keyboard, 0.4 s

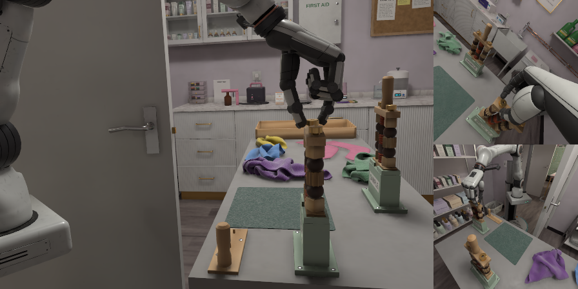R 189 104 740, 3 100 0, 100 -3 4, 13, tips 13 42 177, 30 89 179, 10 64 99, -14 59 88, -30 58 80. Base. Camera 1187, -1 20 98, 100 5 0

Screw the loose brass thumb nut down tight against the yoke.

> x13 thumb 3 13 -1 index 0 -13 -2
